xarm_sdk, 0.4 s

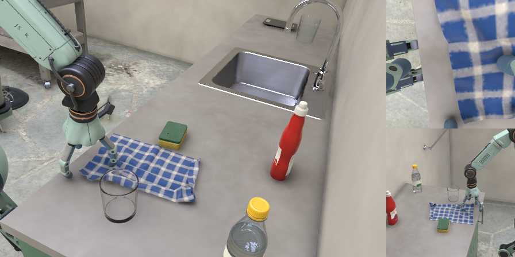R 317 122 930, -13 7 -99, 82 -55 -15, 101, tips 0 -56 147, 55 32 146, -48 28 147. Camera 759 -344 1469, -28 78 -56, 91 40 11
arm.set_servo_cartesian([316.6, 121.7, 930.3, -171.3, 0.8, 56.6])
arm.set_gripper_position(606)
arm.move_thumb(0.0, -56.5, 146.6)
arm.move_index(55.1, 31.9, 146.4)
arm.move_middle(-48.4, 28.1, 146.7)

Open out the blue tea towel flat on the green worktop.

arm.set_servo_cartesian([310.4, 118.7, 927.2, -170.7, 1.9, 56.7])
arm.set_gripper_position(724)
arm.move_thumb(0.0, -65.5, 146.6)
arm.move_index(63.1, 39.0, 145.2)
arm.move_middle(-57.5, 33.1, 146.7)
